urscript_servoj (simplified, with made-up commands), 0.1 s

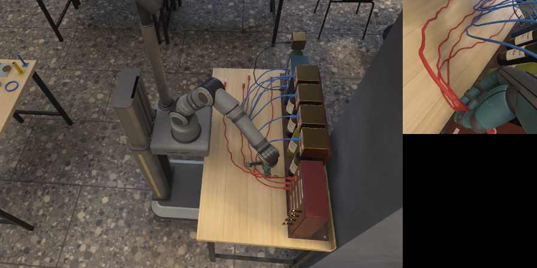R joints 19 27 -20 93 -152 -65 44, 437 -227 246, 11 -41 -91, 12 91 -40, 10, tips 13 26 104, 17 48 106, 4 49 104. Torso joints 576. Base. Camera 270 -793 1476, -9 52 -85, 100 8 -5
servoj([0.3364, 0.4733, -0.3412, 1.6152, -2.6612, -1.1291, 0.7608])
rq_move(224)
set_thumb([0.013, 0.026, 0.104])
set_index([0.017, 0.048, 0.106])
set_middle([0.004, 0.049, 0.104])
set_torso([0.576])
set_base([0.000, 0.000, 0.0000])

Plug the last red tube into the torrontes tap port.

servoj([0.2848, 0.5770, -0.3368, 1.4390, -2.6867, -1.2103, 0.7727])
rq_move(255)
set_thumb([0.014, 0.039, 0.100])
set_index([0.017, 0.037, 0.102])
set_middle([0.004, 0.047, 0.103])
